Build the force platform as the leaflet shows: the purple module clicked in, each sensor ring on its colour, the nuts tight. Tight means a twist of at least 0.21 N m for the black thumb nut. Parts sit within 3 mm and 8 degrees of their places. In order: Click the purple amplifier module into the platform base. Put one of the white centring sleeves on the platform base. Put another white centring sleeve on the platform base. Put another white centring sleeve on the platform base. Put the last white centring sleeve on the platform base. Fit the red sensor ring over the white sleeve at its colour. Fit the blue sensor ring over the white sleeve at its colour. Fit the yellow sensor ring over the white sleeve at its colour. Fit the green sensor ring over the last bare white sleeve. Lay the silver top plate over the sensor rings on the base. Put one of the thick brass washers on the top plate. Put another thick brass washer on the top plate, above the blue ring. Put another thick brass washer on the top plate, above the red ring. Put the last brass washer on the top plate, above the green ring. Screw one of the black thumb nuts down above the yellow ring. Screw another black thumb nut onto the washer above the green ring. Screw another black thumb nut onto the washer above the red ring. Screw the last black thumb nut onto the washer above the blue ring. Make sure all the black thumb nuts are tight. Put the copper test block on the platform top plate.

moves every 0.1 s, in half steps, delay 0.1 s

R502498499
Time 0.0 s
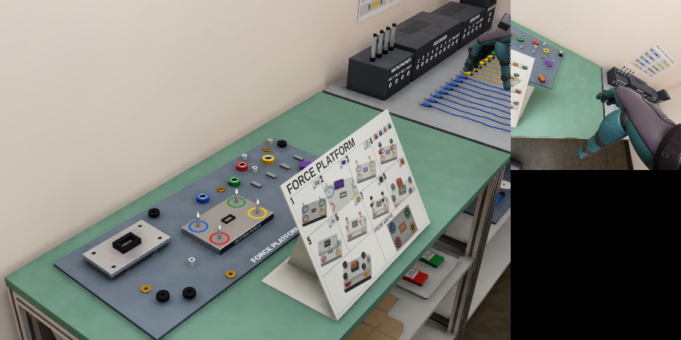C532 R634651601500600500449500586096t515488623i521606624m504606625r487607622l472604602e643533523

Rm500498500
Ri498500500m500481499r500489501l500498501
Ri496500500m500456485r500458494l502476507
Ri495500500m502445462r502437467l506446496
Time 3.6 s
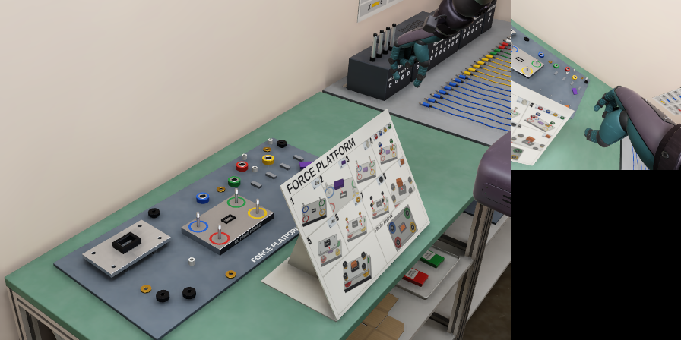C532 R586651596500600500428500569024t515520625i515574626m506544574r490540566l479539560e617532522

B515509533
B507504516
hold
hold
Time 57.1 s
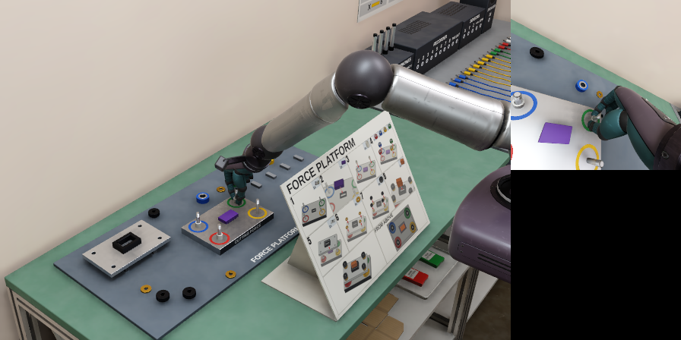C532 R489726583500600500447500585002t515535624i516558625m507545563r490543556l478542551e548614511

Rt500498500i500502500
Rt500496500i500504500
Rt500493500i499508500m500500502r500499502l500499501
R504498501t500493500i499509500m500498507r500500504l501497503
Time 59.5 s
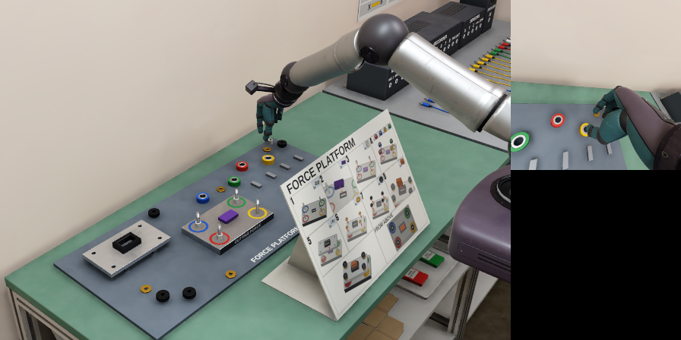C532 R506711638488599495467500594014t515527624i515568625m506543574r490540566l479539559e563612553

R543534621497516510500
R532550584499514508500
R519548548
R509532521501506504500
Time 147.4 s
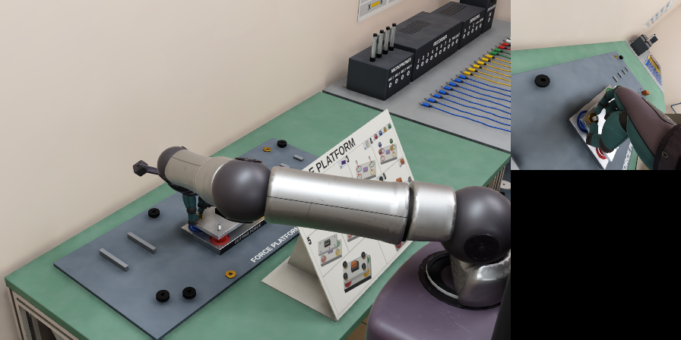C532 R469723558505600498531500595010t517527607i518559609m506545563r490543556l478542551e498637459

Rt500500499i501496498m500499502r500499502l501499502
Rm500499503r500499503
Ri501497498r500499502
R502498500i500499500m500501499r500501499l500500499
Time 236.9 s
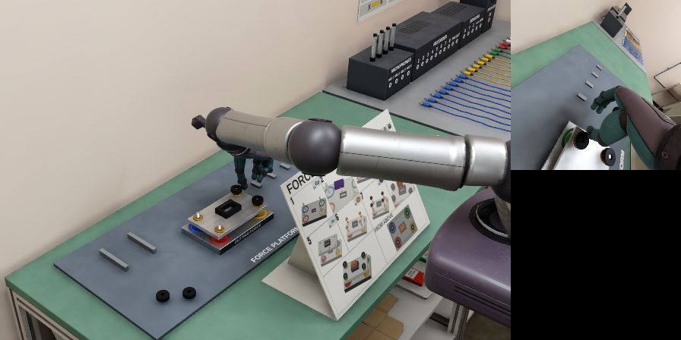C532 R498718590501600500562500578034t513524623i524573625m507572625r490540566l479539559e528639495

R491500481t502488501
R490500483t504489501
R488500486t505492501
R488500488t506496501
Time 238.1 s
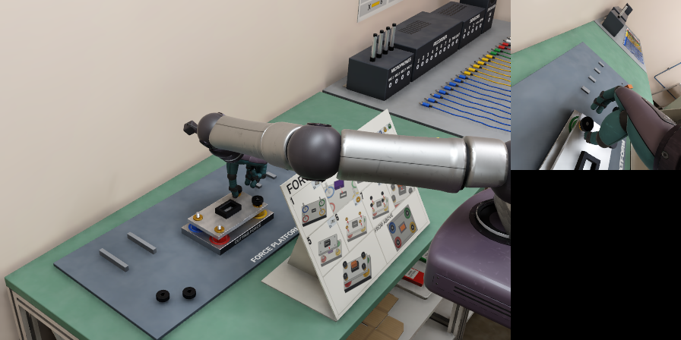C532 R494719584501600499561500579043t514515625i524573625m507572625r490540566l479539559e528640493

R493496509t506510499
R493498509t506510499
R495498511t506511499
R498498512t505512498
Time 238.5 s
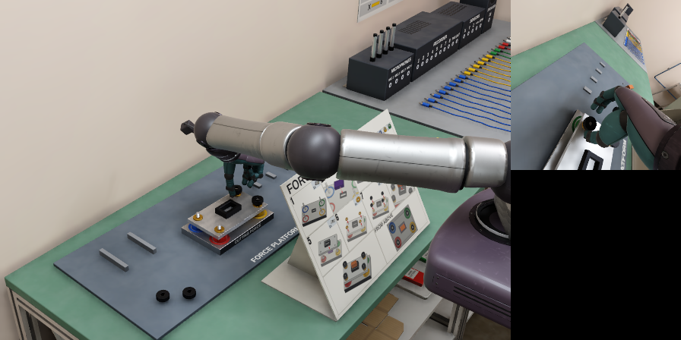C532 R492719585501600499561500579042t515516625i524573625m507572625r490540566l479539559e528640494

R500498514t504512498
R502498514t502513498
R502496514
R504496514t499513498
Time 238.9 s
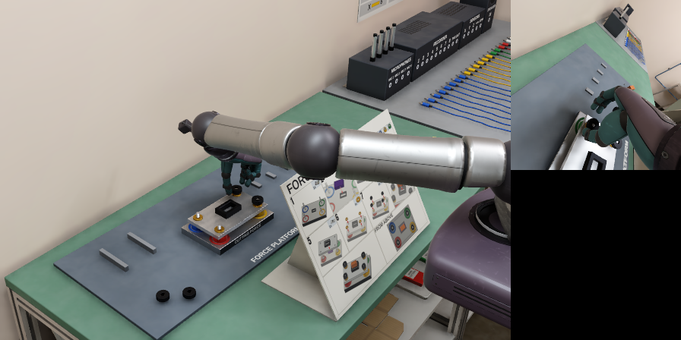C532 R491719586500600499561500579040t519518625i524573625m507572625r490540566l479539559e528641496

R506498513t498512498
R506498515t497512498
R508498515t496512498
R500498514t495512498
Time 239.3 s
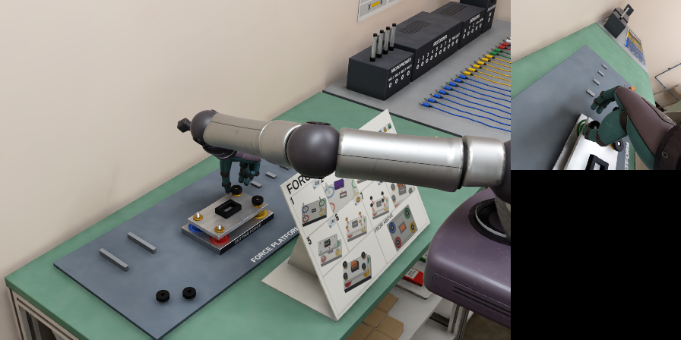C532 R490719587500600499562500579038t520520625i524573625m507572625r490540566l479539559e528641498

R490498514t495511498
R493498493t494510497
R507496465t495507498
R513496452500470502500t496501499
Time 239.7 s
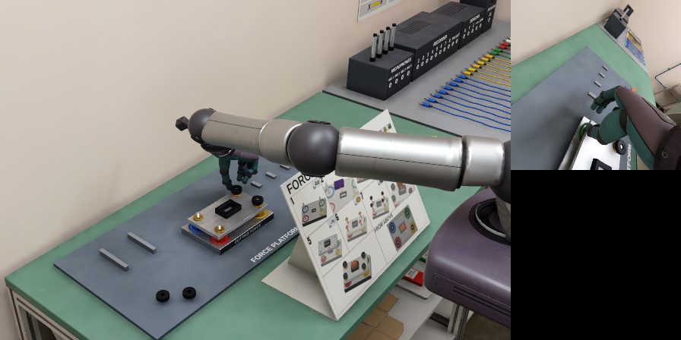C532 R489719589501600500562500578029t516529623i524573625m507572625r490540566l479539559e529642500

R515496462500430500500t494497500e497446404
R515498476500394500500t489493501e503422419
R513498492500376500500t490495500
R510500501502372500500t494496500
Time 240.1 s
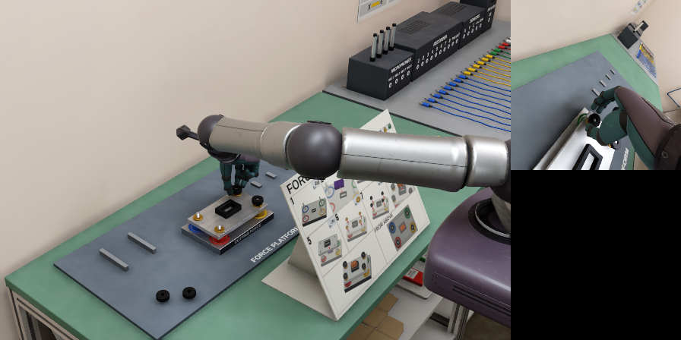C532 R489719583500600499545501589030t517527623i524573625m507572625r490540566l479539559e528635488

R506500501502374500500t499496501
R506500499502380502500t504497501
R501496496502390502500t505498501
R499490496503396504500
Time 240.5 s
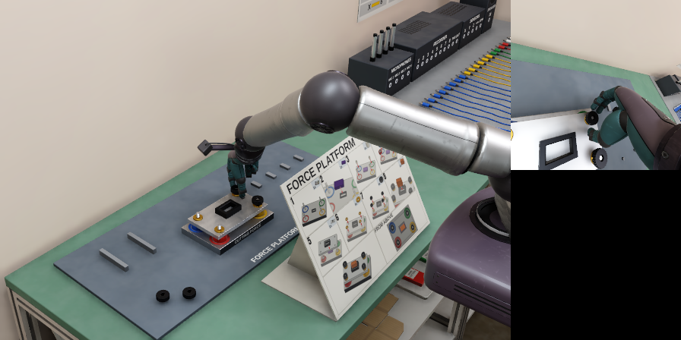C532 R491720583502600498472503596036t511522624i524573625m507572625r490540566l479539559e534613497

R495488497503400504500t502500500
R496488499503400506500
R496488503501400506500
R497486505501392506500t499498501e672546694
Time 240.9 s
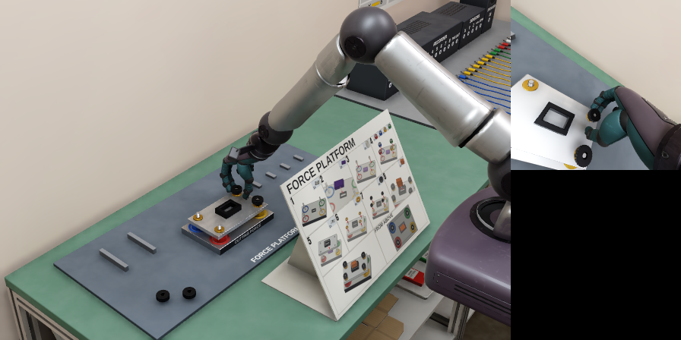C532 R491720582503600499425503567035t516522624i524573625m507572625r490540566l479539559e553599529

R497486506501382506500t498498501e663584673
R499486508499372506500e639614644
R501486508499366506500t499500500e600628607
R505490507499364506500t500501500i500497500e548636572
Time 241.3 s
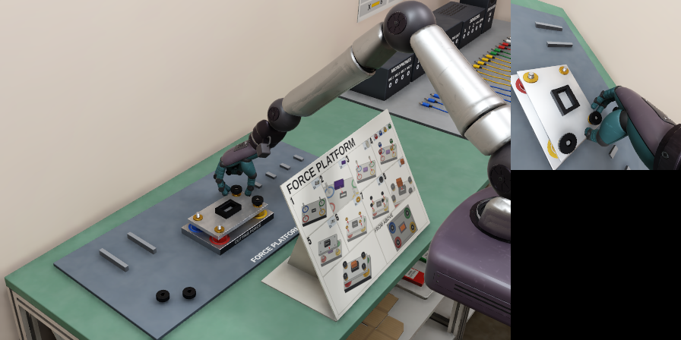C532 R490720582503600500402503520038t515520625i524575626m507572625r490540566l479539559e577608557

R505492507497366505500e493634535
R507496505496370503500
R506498503496376503500
R508498499498398502500
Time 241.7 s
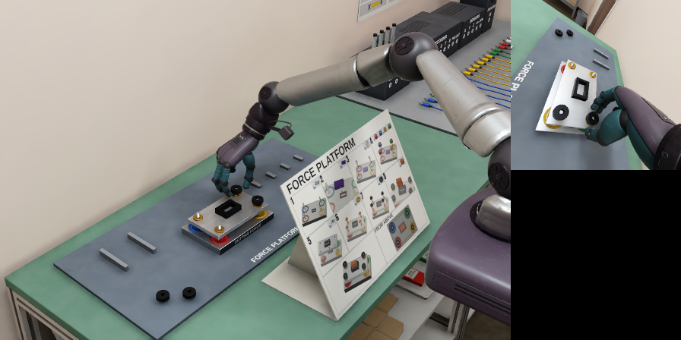C532 R490719583501600501414502450037t515521625i524573626m507572625r490540566l479539559e580628565

R508500497498432500500
hold
hold
hold
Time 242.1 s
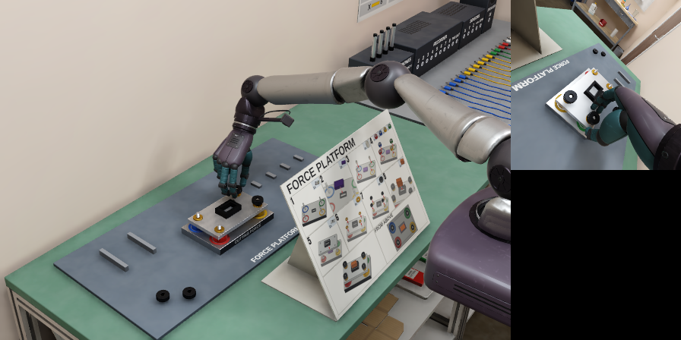C532 R490719583500600500450500414036t515521625i524572626m507572625r490540566l479539559e570640561

hold
hold
R497498496t500506500i500494500m500496501
R495498497
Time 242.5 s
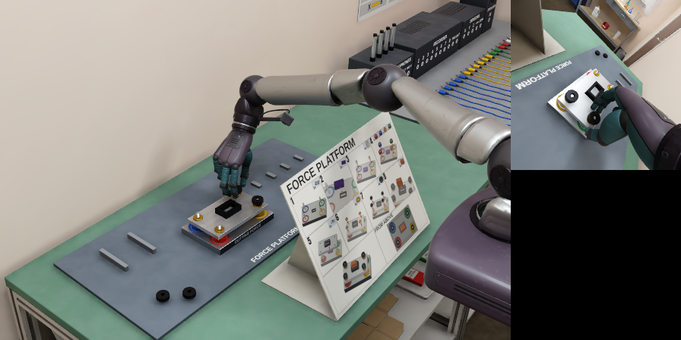C532 R490719583500600500453500412036t515521625i524572626m507572625r490540566l479539559e569641560

Rt500506500i500494500m500495500
Rt500505500i500494500m500494500
Rt500505500i500494500m500494500
R502498498t500500499i500499500m500494500
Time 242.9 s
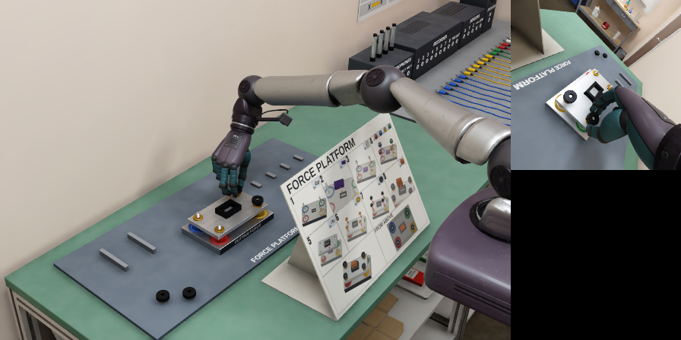C532 R489719583501600500453500412025t515527625i524566626m507568626r490540566l479539559e568641560

Rt500506498i499496498m499497498
R502498498500506500500t501518494i498491497m499493496r500500498l500501498
R502498500500530500500t502525492i498488496m499491495r500500497l501500497
R502496500500558502500t502523493l501501497
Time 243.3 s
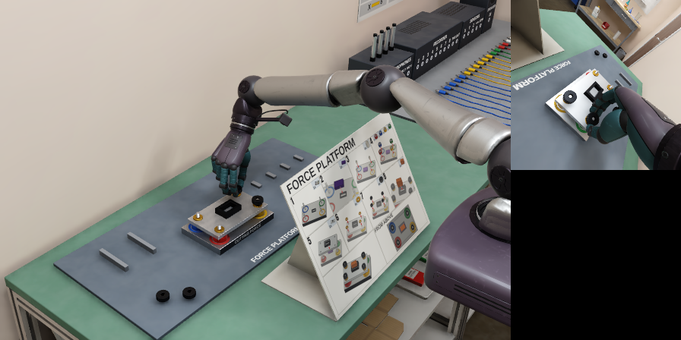C532 R489719582501600500452500412021t515528624i524564625m506564625r490540565l478539559e568641560

R502496500500580502500r500500497l501501498
R502496500500590502500r500500497l501501498
R502496500500594502500l500500498
R502496500500596502500m500492497r500500497l500500498
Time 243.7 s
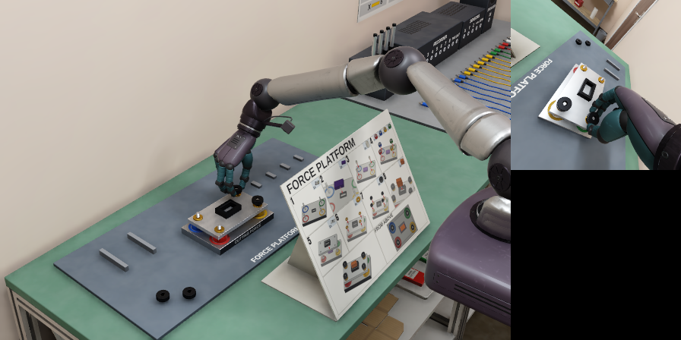C532 R489719583501600500425501434020t515529624i524564625m506563625r490540561l479540556e578631565

R502496500500596502500
R500496500500596500500r500501497l500501498
R500498500500596500500t503524492i498488496m500491496l500501498
R500498500500596500500t503525491i498487496m500490496
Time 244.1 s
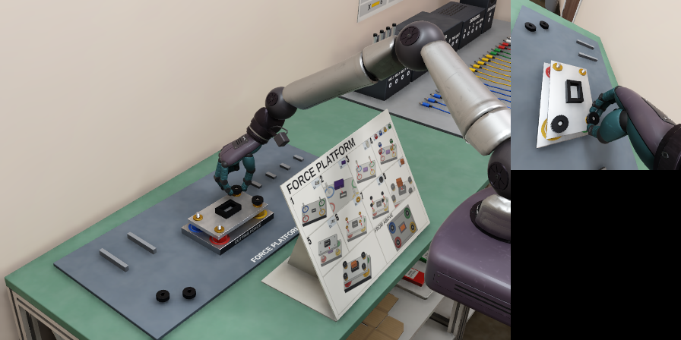C532 R490719583501600499402501481020t514529624i524563625m506563625r490540558l479540553e584618564

R502498500502596502500t504528490i498486496m499489496r500501499l500501498
R502498500502596502500t505531488i498485495m499487495
R502498500502596500500r500501499
R502498502502596500500t506530488r500501499
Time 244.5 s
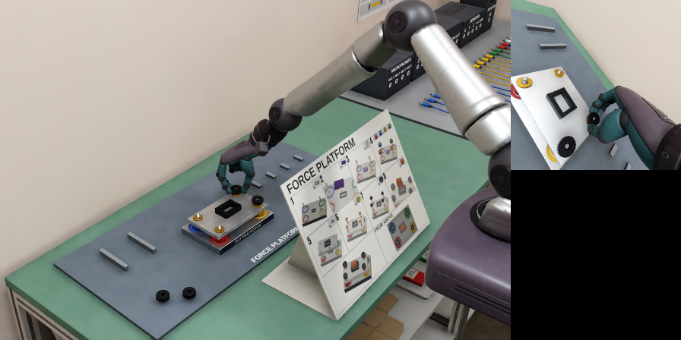C532 R490719582501600499403501526019t513529624i524563625m506563625r490541557l478542551e572604551

R504498501502594498500r499502499
R504498501504592499500
R502496502504584499500
R502496502504576499500
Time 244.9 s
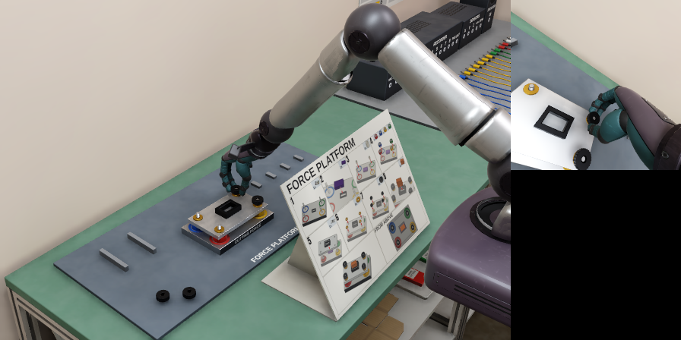C532 R490719582500600498429502570019t513530624i525563625m506564625r490543556l478542550e550599523

R500496502502566498500
R500496502502560498500t508529489m499486494
R500496500502546498500i496484494
R500496500502534498500
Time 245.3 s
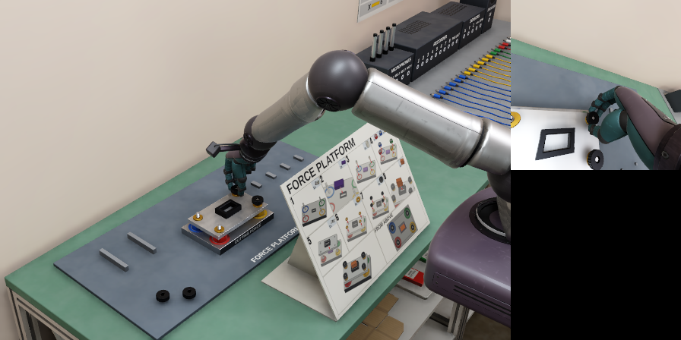C532 R490719583499600499467501594017t511530624i525563625m506562625r489543556l478542550e535612498

R500496500502524498500t512530488i496484494m500489495
R500496500502520500500
R500496500502520500500
R500496500502518500500
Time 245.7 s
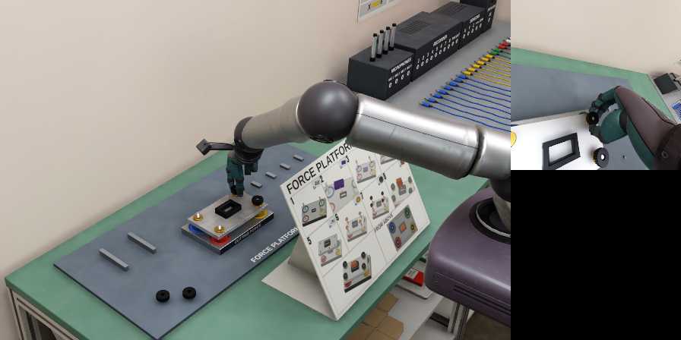C532 R490719583499600499483500599017t510530624i525563625m505562625r489543556l478542550e531620489

R500496500500518498500t514530488
R500496500500518498500
R500496500500518498500
R500496500500518498500
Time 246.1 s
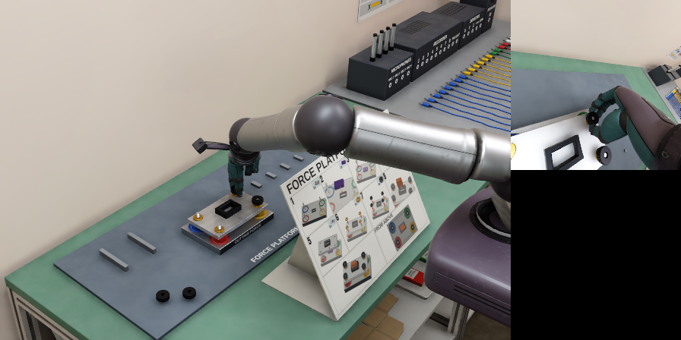C532 R490719583499600500493500600017t510530624i525563625m505562625r489543556l478542550e530624486

R500496500500518498500t515530487i496483493
R500496500500518498500
R500496500500518500500t516531487
R500496500500518500500
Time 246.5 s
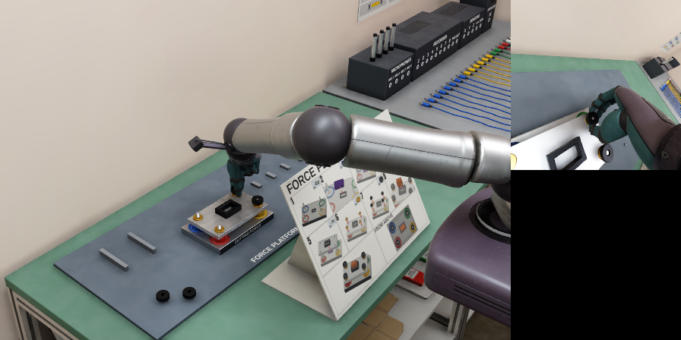C532 R490719583500600500502500600017t510530624i525563625m505561625r489543556l478542550e529628484

R500496500500518500500
R500496500500518498500t517531487m500490495e495530497
R500496500500518498500
R502498500500520498500
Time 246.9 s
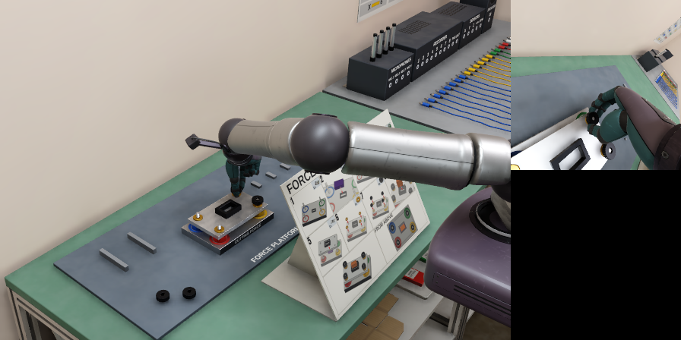C532 R490719583499600500513500599018t516529624i525562625m505562625r489543556l478542550e529631483

R502498500500528498500t510531488m500488495
R502498500500538498500
R502498500500538498500
R504498499500532498500
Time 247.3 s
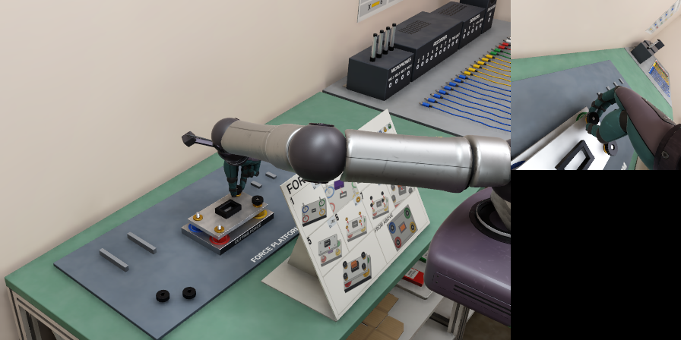C532 R490719583499600500526500597019t517529624i525562625m506563625r489543556l478542550e528635484

R506498499500526498500t501528489i496484494m500486494
R509498495500522498500t490518492i498489496m500487494
R507496491498520498500t489507497i498489496m500488494
R507498489498520498500
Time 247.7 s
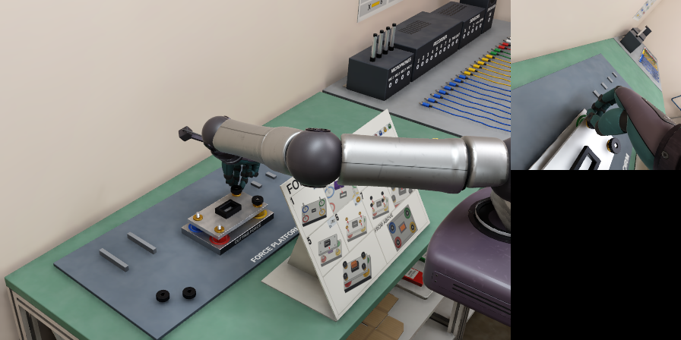C532 R489719584499600501540500592000t530552617i523557623m506559624r489543556l478542550e528639486

R507498489498528498500m500488495
R507498489498538498500t490509496i498488496m499487494
R507498489498546498500m499486494
R507498489498552498500
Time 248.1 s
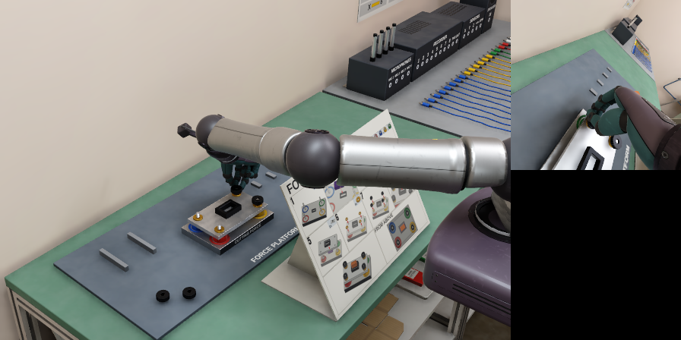C532 R489719584499600501554500584000t529551617i523557624m506560625r489543556l478542550e528641489

R504500487498554498500t490510495i497487495m500485493
R504500487497554496500t490511495
R504500487497554496500
R502502484496554499500t491511495i498488495m499485493
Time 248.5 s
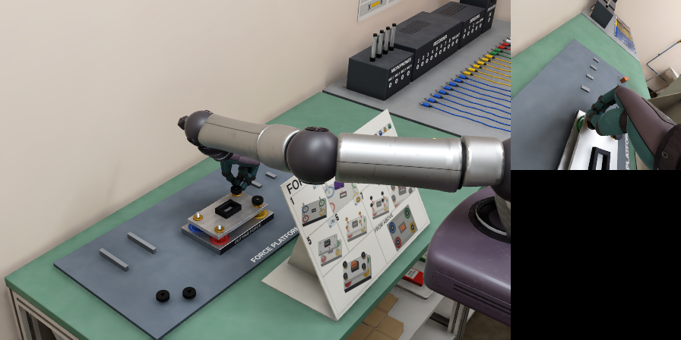C532 R490718585499600502576500565000t528551618i523555624m506559625r489543556l478542550e528645498

R502502484496554499500
R500502484496552501500
R500502484496538499500t492512494i498487495
hold
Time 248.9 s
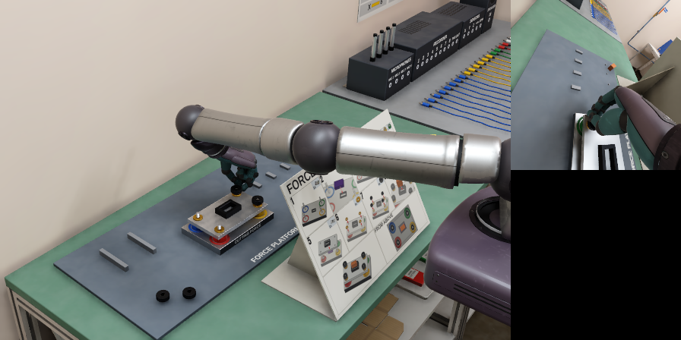C532 R490718585500600502590500544000t528551618i522555624m506559625r489543556l478542550e532649513

Rt492512494
hold
hold
Ri499485494
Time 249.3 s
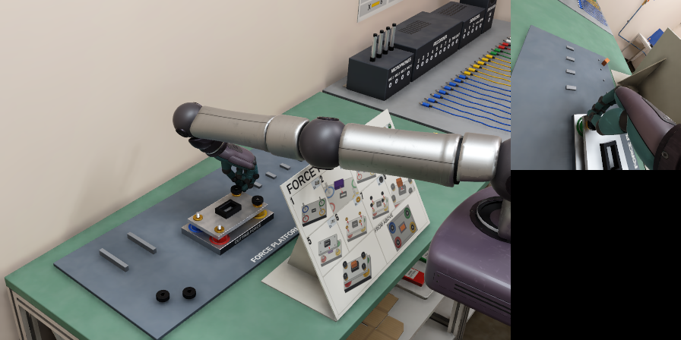C532 R491718584500600501595499531000t527551618i522556625m506559625r489543556l478542550e535651520

R496500484t491510496i499486495
R496492484t490504498i500489496m500488495
R496482484t490501500i499491497m500490496
R496472484t489499501i499492497m500491497
R496464484t489497502i499493498m499492497
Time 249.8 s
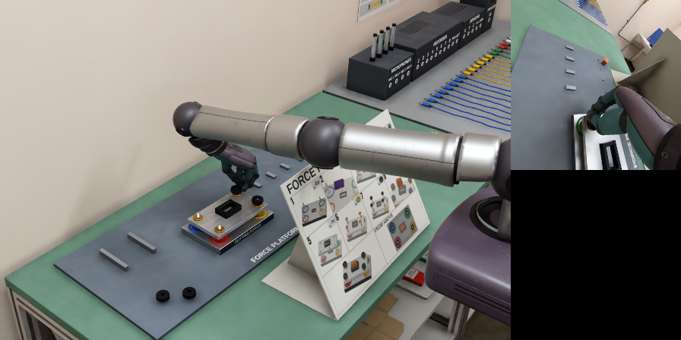C532 R491718584500600501595499531000t528551619i523556626m507559626r489543556l478542550e535651520

R496464488t490497502i500494498m499492497
R499466492t491496502m499493496
R506476497t491498502m500499500
Rt492495503i500494499m501499502r501497510l501497509
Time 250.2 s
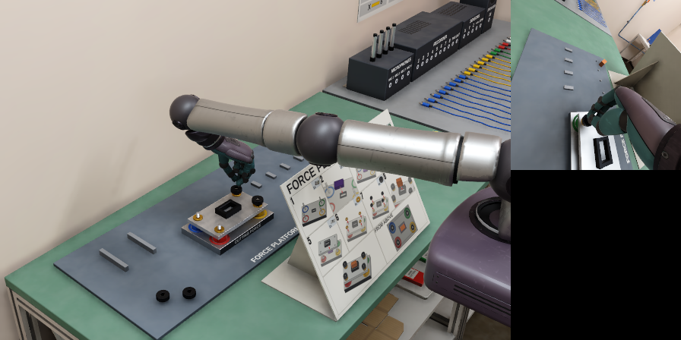C532 R489713582500600500595500532000t525548621i523556626m506552624r489543556l478542550e533647518

Rt496498502i500495500
Rt498497501i500499500m500502501
R504498499t499504499i499497499m500499499r500500502l500500502
R504498499500490500500t499502499i499500499m500501499
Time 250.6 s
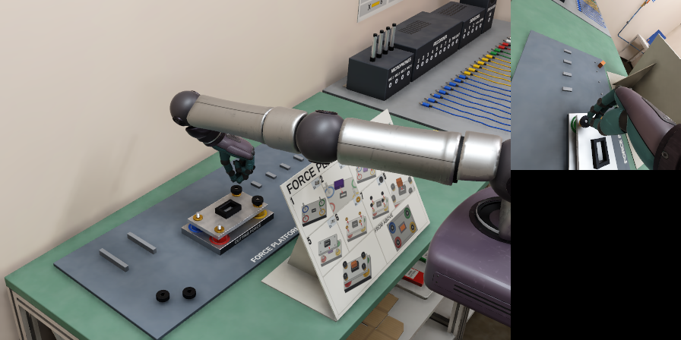C532 R490711583500600500595500532000t516541624i524552626m506552625r490540565l479539559e533646517

R504500499500476500500t500492500i501509500m500509500
R504498499500462500500t500482501i501515501m500517501r500500501
R504498499500454500500t500480500i500518500m500518501
R504498499500450500500t500486500i499513500
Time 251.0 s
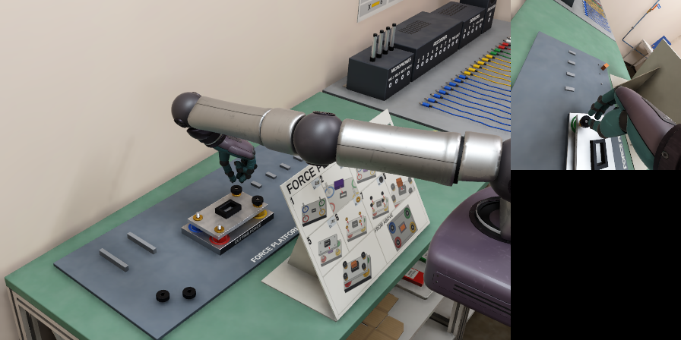C532 R490711583500600500592500538003t515539624i524556625m506557625r490540565l479539559e531644511

R504498499500448500500
R504498499502444500500m500502500
R504498499502440502500
R504500499502432502500
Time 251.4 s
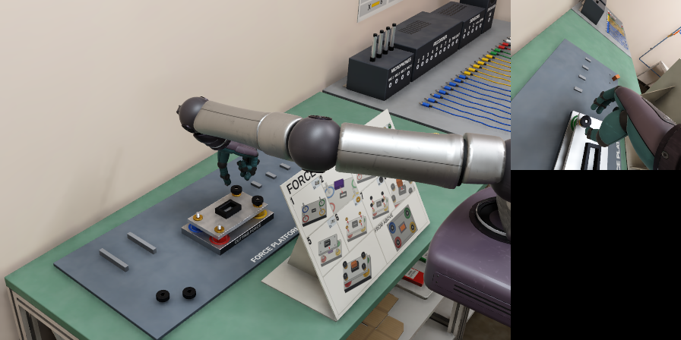C532 R490711583500600499576500565036t515521624i523572625m506572625r490540566l479539559e529639499

R504498499502426500500e500464427
R504498499502420500500
R504498499502418500500
R504500499500416500500
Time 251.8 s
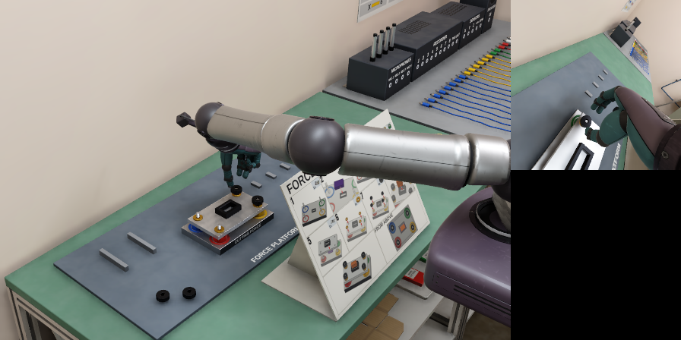C532 R490711583500600500546500589037t515521624i523572626m506573626r490540566l479539559e528633487

R504500499500416500500
R504500499502418500500
R504498499502422502500
R504498499502430502500
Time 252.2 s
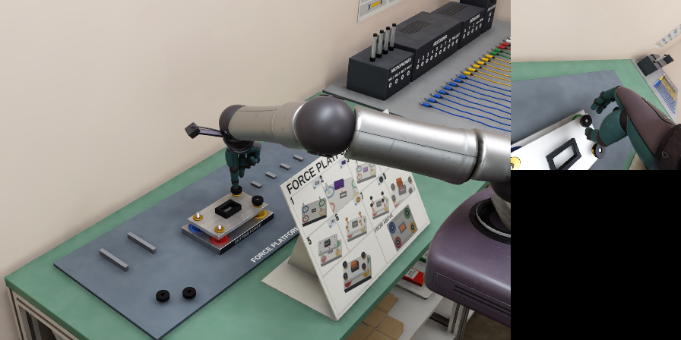C532 R490711583500600499502501600037t515521624i523572626m506573626r490540566l479539559e531621485

R502498500500438502500
R502498500500444500500
R502498500500448500500
R502496500500448502500
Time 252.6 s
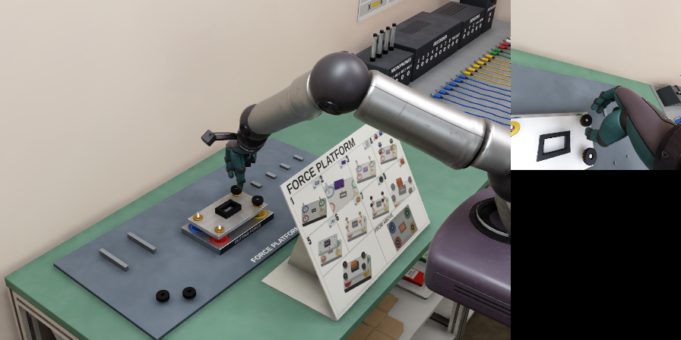C532 R490712583500600499466501594037t515521624i523572626m506573626r490540566l479539559e537607496

R502496502500450502500
R500494502500458502500
hold
hold
